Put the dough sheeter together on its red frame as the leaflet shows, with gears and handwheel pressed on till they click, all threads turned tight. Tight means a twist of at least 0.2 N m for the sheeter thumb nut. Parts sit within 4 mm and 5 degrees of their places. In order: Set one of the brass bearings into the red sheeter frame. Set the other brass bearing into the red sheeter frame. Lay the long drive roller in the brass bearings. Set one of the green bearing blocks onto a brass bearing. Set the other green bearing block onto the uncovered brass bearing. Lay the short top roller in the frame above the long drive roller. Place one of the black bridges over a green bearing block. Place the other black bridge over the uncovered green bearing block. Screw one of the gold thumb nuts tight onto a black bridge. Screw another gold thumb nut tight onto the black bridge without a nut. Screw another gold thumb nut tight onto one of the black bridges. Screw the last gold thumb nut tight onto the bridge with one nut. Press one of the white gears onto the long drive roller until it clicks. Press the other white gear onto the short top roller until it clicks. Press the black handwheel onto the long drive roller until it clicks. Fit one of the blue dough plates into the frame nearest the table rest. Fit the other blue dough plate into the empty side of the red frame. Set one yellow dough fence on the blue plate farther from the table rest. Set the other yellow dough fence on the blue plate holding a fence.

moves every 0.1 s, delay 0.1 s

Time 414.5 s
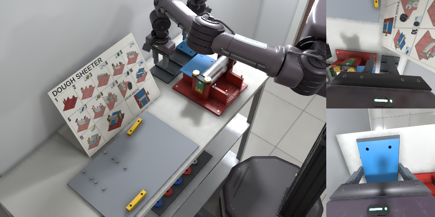C551 R531789588500600500576500435099e598686574 L491754514500600500422500562036e525663450

R516464485e517474518
R520460479
R521461473
R521465469e515479510
R521468465e511476506
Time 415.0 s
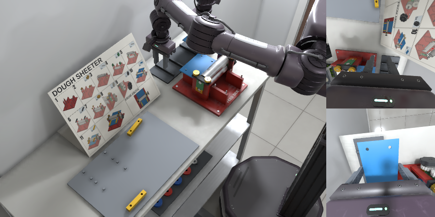C551 R540770578499600500576501435099e610672585 L492753514500600500422500562036e525663450

R522471461e507474502
R523475459e506478501
R523479458e504479499
R523483456e499484496
R522486454e496483494
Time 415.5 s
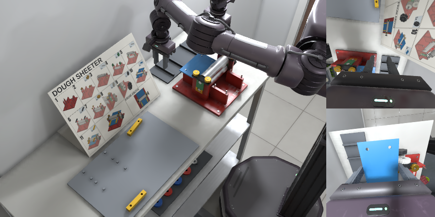C551 R552756557499600500576501435099e615660586 L492754514500600500422500562036e525663450

R521489453e491485491
R521492453e489490491
R520496452
R519499452
R517505452
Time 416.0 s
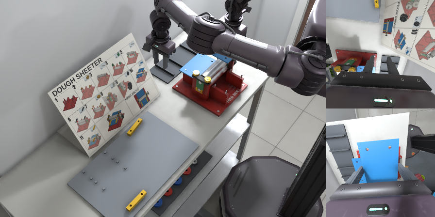C551 R563752532500600500576500435099e609656581 L492754514500600500422500562036e525663450

R514512454500499500500
R507521461
R500527471e475515480
R496526485
R494521497
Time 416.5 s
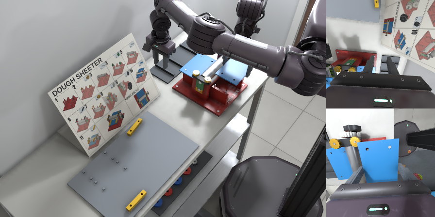C551 R567763511500600500577500436099e595663571 L491754514500600500422500562036e525663450

R497513501
R500507501
hold
hold
hold
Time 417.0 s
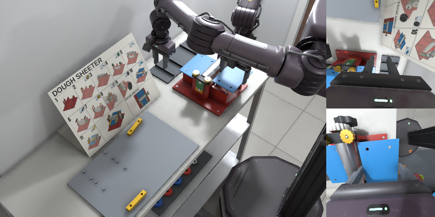C551 R565768512500600500577500436099e594665570 L491754514500600500422500562036e525663450

hold
hold
R500500501
hold
hold
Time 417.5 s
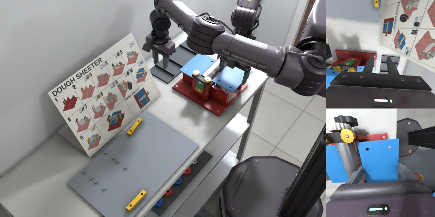C551 R565768512500600500577500436099e594665570 L491754514500600500422500562036e525663450

R501499500
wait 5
R501503499
R501507499
R501511499
R501512500
R501510500
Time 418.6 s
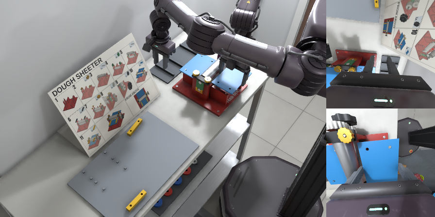C551 R565772512500600500577500436099e593668570 L491754514500600500422500562036e525663450

R501505500
R501502499
hold
hold
hold
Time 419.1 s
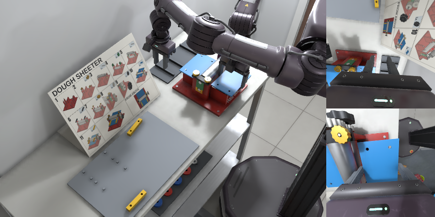C551 R565774512500600500577500436099e593669569 L491754514500600500422500562036e525663450

R502501500500500500510
R502501500500500500507
hold
hold
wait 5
R501499499
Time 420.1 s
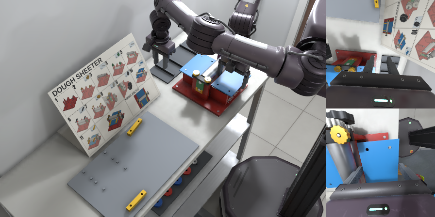C551 R565775512500600500577500436106e593670570 L491754514500600500422500562036e525663450

R501497499
R501493499
R501491500
R501492500
R501494500
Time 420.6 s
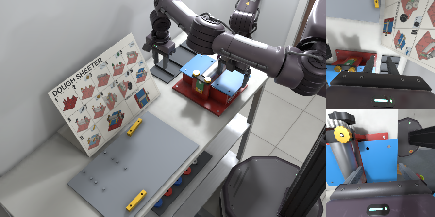C551 R565772512500600500577500436106e593668570 L491754514500600500422500562036e525663450

hold
hold
R501500500
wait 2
R501499500500500500460 L506500498
R501499500500500500460 L511501496
R501499499500500500460 L519501493
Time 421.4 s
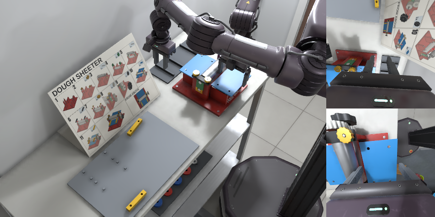C551 R565771512500600500577500436106e594668570 L493754514500600500422500562036e525663449

L527500490
L536498486e497488483
R502500500500500500460 L543496484e498485482
R506500503500500500460 L547495483
R510499507500500500469 L548496483
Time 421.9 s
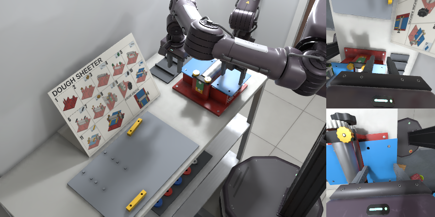C551 R565771512500600500577500436066e594668571 L510753507500600500422500562036e523658437

R516498514 L548497484e499494486
R523497520 L548499484500501500500e502489493
R529498526e527493524 L548503484e501494495
R530499529 L547508484499501499500
R522505524 L543516485
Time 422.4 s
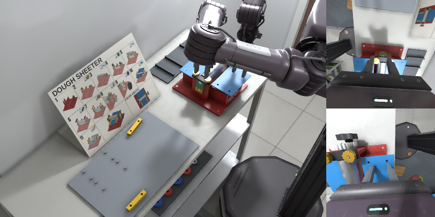C551 R576770522500600500577500436036e606665581 L536754498499600500422499563036e522656431

R511511516500500500500 L537525486
R504511508 L527532489
R501508502 L517535493
L508530496500501500500
L503522498
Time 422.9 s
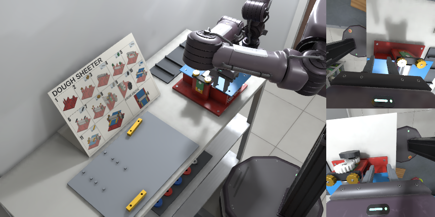C551 R580775528500600500577500436036e610668584 L551769493500600499423501563036e521667436

L502514499
L502507500
L501502500501500500500
hold
R500500499
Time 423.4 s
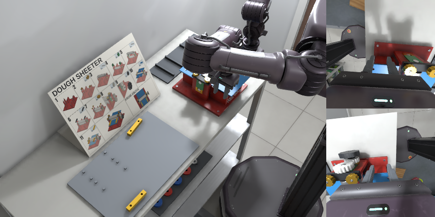C551 R581775528500600500577500436036e610668584 L552775493500600500423500564036e521669436

hold
hold
hold
L500499500
hold
R501499499
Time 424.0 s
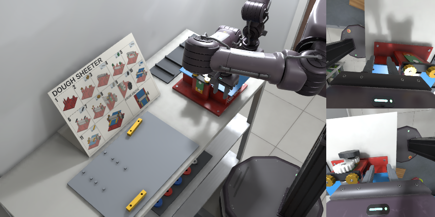C551 R580775528500600500577500436036e610668584 L551775493500600500423500564036e521669436

L501500500
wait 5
R499499498 L502499500
R498499496500500501500 L502498502
R498499496 L503498503
R498499496 L503499503
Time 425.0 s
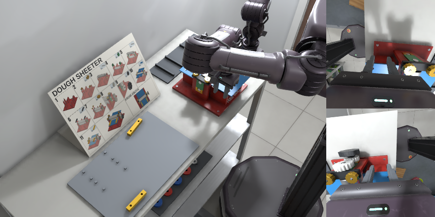C551 R579775527499600500577500436036e609668584 L552774494500600500423500564036e521669438

hold
hold
R499498497 L502498501
R499497498 L502497501
R497497500 L500497503
R495498501 L498498505
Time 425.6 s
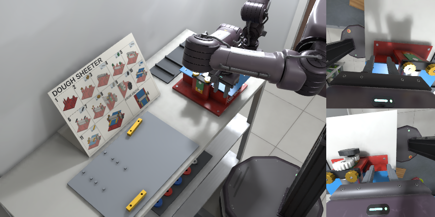C551 R579774527500600500577500436036e609668584 L552774494500600500423500564036e521669438

R494498502 L497499506
R494499502 L497499505
R496499500
L502499502
hold
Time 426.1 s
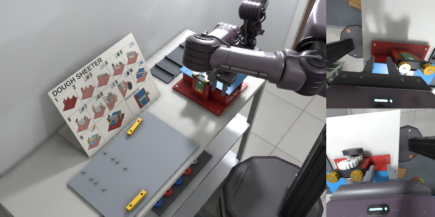C551 R577774529500600500577500436036e609667584 L550774496500600499423500564036e521669438

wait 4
R498500498 L502500502
L502501502
R498501498 L502501502
R499502498 L502502501
R499502498 L502502501
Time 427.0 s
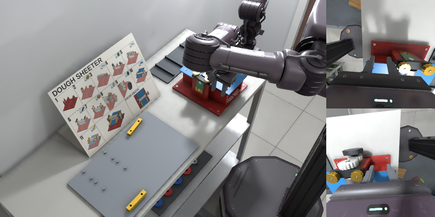C551 R577775529500600500577500436036e609668584 L550774496500600499423500564036e521670439

R499502498 L502502501
hold
hold
hold
R499501498 L503502501
R499504498 L503504501
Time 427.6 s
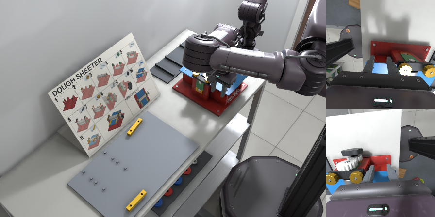C551 R577776529500600500577500436036e609669584 L550776496500600500423500564036e521670439

R499506498 L502505501
R499505498e497501498 L502505501
R499505498 L503505501
R499505497 L503505501
L502503501
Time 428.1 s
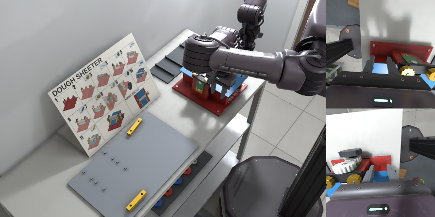C551 R577779529500600500577500436036e607670583 L550779496500600499423500564036e521672440

hold
hold
R502500501 L500500497501500500495
R506499505 L497499492
R513496514500503500500 L491496483
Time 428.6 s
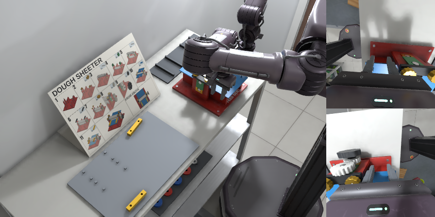C551 R578779530500600500577500436036e609670584 L549779495500600500423500564036e521672438

R516491522500507500500 L486492475
R514484532500511500500 L479490467
R510479538500514500500 L474491461e500488456
R505475541500515500500e547496516 L472494458
R502474543500516500500e544497512 L471495458e507500450
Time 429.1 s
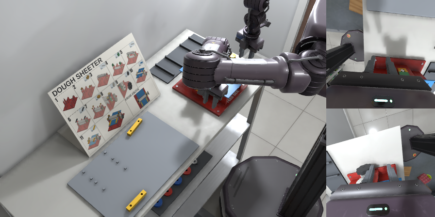C551 R584770548499600500562500421036e631666594 L537775477500600501423500564031e521667415

R500474544500516500500 L471497458e510507448
R498474543500515500500 L470498457e513506453
R497475543500515499500 L470499457e516507455
R497477544501516500500e515490499 L470499457e518508461
R497481543501515500500 L470500458
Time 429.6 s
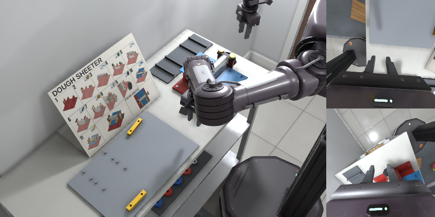C551 R582757572499600499536500407036e648662596 L520774453500600500423500564031e529671388

R497485540500513500500 L470499458
R499492533500510500500 L470500458
R500498524501507500500 L470501459
R501501515501504500500 L471502459
R501501508501502500500 L470502459
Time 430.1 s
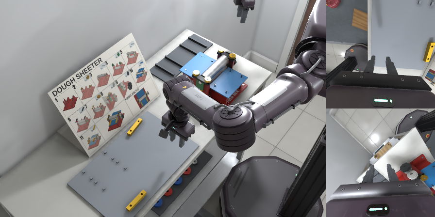C551 R581753588499600500519500402036e652662596 L504775431500600500423500564031e539673374

L470502458
R501499500500500500500 L470503459
L470505459
L470505459
L471506459
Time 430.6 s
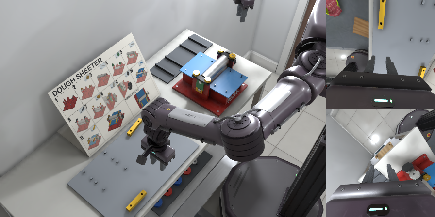C551 R581753589499600500518500402036e652662596 L486778408500600501423500564031e542674371

L472508461
R502500500 L473510463
L475512466
L482514475
L489514484
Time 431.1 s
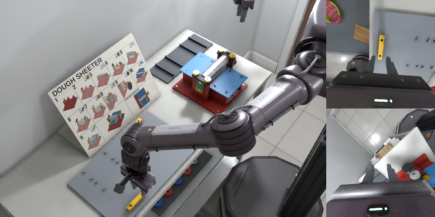C551 R581753589499600500518500402036e652662596 L472784389500600501423500564031e536677377

L495510492
L500506497
hold
hold
L501499500
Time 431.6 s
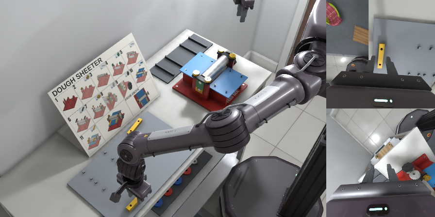C551 R581753589499600500518500402036e652662596 L471788387500600500423500564031e535678379

hold
hold
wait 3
R502500500 L502498501
hold
L502498501
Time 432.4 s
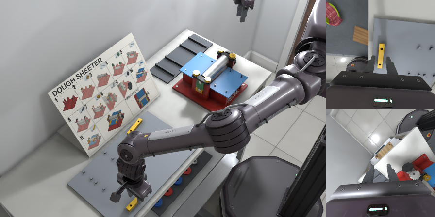C551 R581753589499600500519500402036e652662596 L471788387500600500423500564031e535678379

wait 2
L501502501500501500500
L501507501
L502512500
L502513500
L502510501
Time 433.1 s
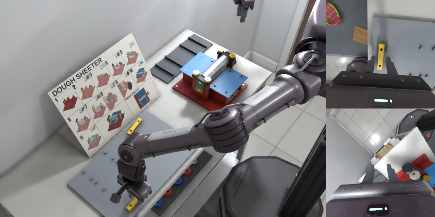C551 R581753589499600500518500402036e652662596 L471792387500600500424500565031e534681381

L501505501
hold
L502499500
L502499500
hold
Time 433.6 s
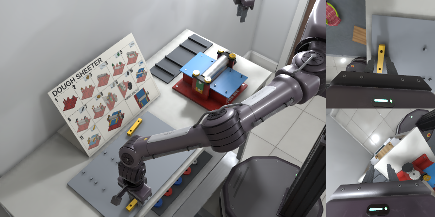C551 R581753589499600500519500402036e652662596 L471794387500600500424500565031e533681382

hold
L501499500499500500469
hold
hold
hold
hold
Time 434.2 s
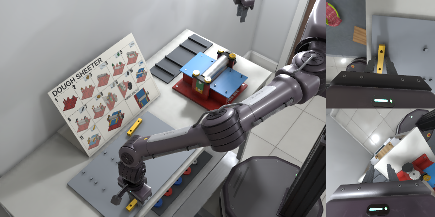C551 R581753589499600500518500402036e652662596 L471794387500600499424501565016e533682382

hold
hold
hold
L503495500
L507491501
L517489504500503500500
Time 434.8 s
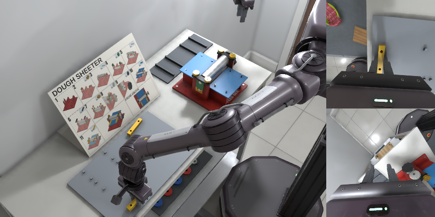C551 R581753589499600500519500402036e652662596 L472793387500600499424501565015e534680380

L526488509500507500500
L534487519500511500500
L537486528500514500500
R502500501 L538487534500516500500
L537488537501516500500
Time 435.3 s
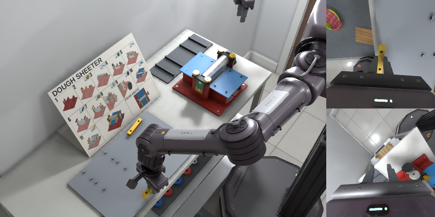C551 R581753589499600500519500402036e652662596 L489786399500600499439500580015e544677369

L536488538501516499500
L535489538500516499500
L534490539500516500500
L534490540500516500500
L533490540500516500500
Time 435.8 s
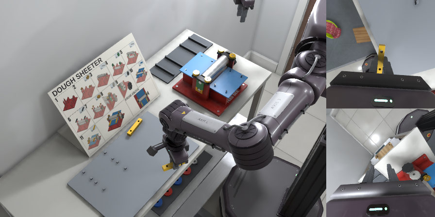C551 R581753589499600500518500402036e652662596 L508781420499600499466500594015e546676367

L532491540500516499500e483496515
L532491541500516499500e479495519
L531491542500516500500e477496525
L531491541500516500500e476497528
L530491541500516500500
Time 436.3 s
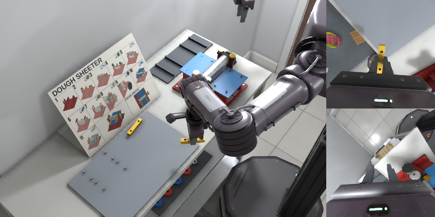C551 R581754589499600500519500402036e652662596 L524776443500600499497501600015e536675378

L530491542501516500500
L530492543501516499500
L529493543500516499500
L528493543500516500500e480496553
L527493544501516500500e484495555
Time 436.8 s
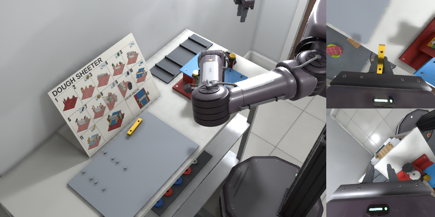C551 R581753589499600500518500402036e652662596 L540772467500600499527501596015e523674402

L526493544500516500500
L525494544500516500500
L524494545501516500500
L520496544501515500500
L514498541500514500500
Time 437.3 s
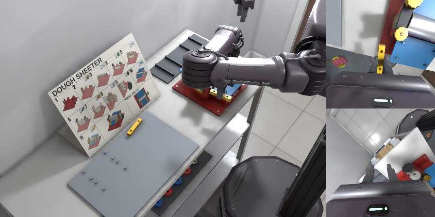C551 R581754590499600500518500402036e652662596 L552769492499600500555501584015e520673432

L506501532500511500500
L499503523501507500500
L498504511
L499504502
hold
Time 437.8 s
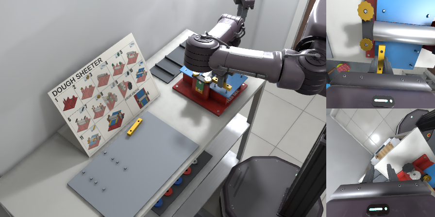C551 R581754590499600500519500402036e652662596 L553771503500600500564500577015e522674443

hold
L500500499
hold
hold
hold
L500499497
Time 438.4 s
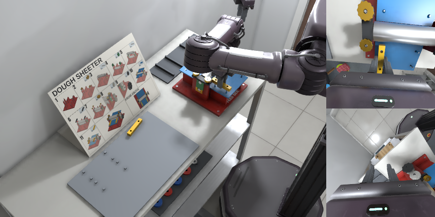C551 R581754590499600500518500402036e652662596 L553771503500600500564500577015e522675443

L500500496
hold
hold
L500499499
hold
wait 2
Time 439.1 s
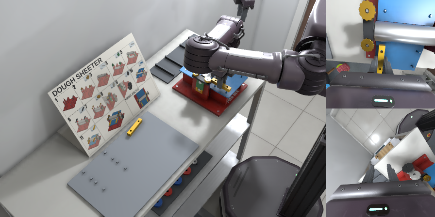C551 R581754590499600500518500402036e652662596 L553771503500600500564500577015e522675442

L501502498
L501504498500501499500
L501504499e500499503
L500503499500500500500
L500502499
L501502499
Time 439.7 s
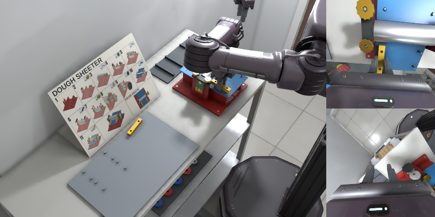C551 R581754590499600500519500402036e652662596 L553773503500600500564500577015e522675443

L501502498
hold
hold
L500499499
hold
L500502499
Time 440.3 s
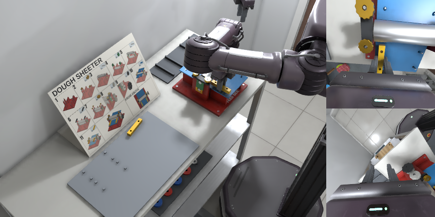C551 R581754590499600500519500402036e652662596 L553774502500600500564500577015e522675443

L500505498
L501506498
L501504498
L501502499
hold
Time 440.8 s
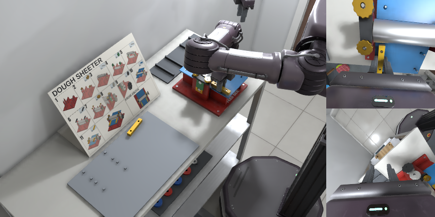C551 R581754590499600500518500402036e652662596 L553776502500600500564500577015e522676443

hold
L500500498500500500516
hold
hold
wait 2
L501500499
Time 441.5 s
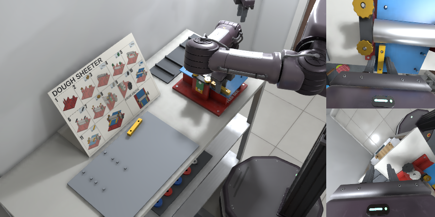C551 R581754590499600500519500402036e652662596 L553777502500600500564500577031e522677443

L501499499
L501494499
L500488499500499500500
L498479498500496500500
L495470496500491500500e498478492
L485464492500484500500e500462488
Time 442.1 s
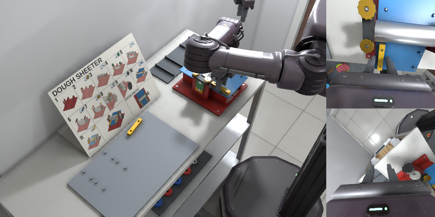C551 R581754590499600500519500402036e652662596 L552770502500600500561500579031e522671441

L475464488500479500500e500461479
L465473484500477500500e499477472
L458484481500477500500
L454495479500477500500
L453501479500477500500
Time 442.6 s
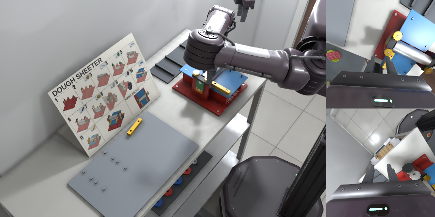C551 R582753590499600500518500402036e652662596 L535756495500600500525500597031e521660426

L454507480500477500500
L455510480500477500500
L455513480500477500500
L455515480500477501500
L456517481500477501500e499510497
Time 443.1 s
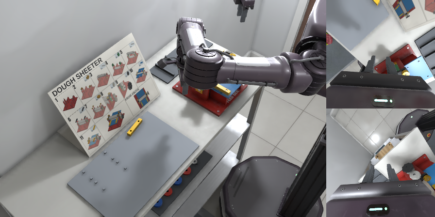C551 R581754590499600500518500402036e652662596 L509761484501600500480500598031e521665416

L457519481500477500500e499510501
L458520481500477500500
L458521482500478501500
L458521483500478501500
L460523482500477501500
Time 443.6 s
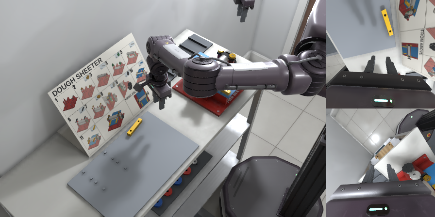C551 R581753590499600500519500402036e652662596 L485772474500600500441500581031e520673417

L463524483500478501500
L466524485500480500500
L474520488500484501500
L483516492500489501500
L492511495
